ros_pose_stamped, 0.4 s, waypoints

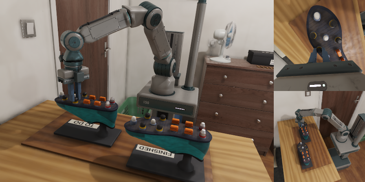R 583 -263 1013, 0 0 -100, -93 37 0, 17. Base. Camera 1203 183 1334, -89 -27 -36, -31 95 6
pose: {position: {x: 0.5830, y: -0.2633, z: 1.0130}, orientation: {x: -0.561, y: 0.828, z: 0.000, w: 0.001}}
gripper: {position: 0.0171}
base: {forward: 0.0000, left: 0.0000, turn_left: 0.000}

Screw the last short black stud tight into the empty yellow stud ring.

pose: {position: {x: 0.5827, y: -0.2622, z: 1.0123}, orientation: {x: -0.114, y: 0.994, z: 0.002, w: 0.000}}
gripper: {position: 0.0001}
base: {forward: -0.0001, left: 0.0000, turn_left: 0.001}
